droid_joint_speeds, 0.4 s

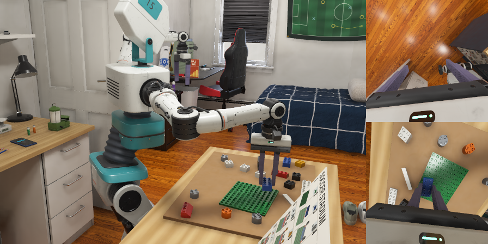R joints 108 105 -102 98 -93 96 -57, 291 -599 83, 0 0 -100, -77 64 0, 30. L joints -34 132 38 79 124 -92 15, 478 401 268, 0 0 -100, 0 -100 0, 128. Torso joints 310. Base. Camera -487 -1431 610, 45 85 -28, 88 -47 1

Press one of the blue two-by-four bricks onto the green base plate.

[-0.08, 0.16, 0.00, -0.19, -0.03, -0.10, 0.28, 1.00, 0.00, 0.00, 0.00, 0.00, 0.00, 0.00, 0.00, 0.00, 0.000, 0.000, 0.000, 0.000]
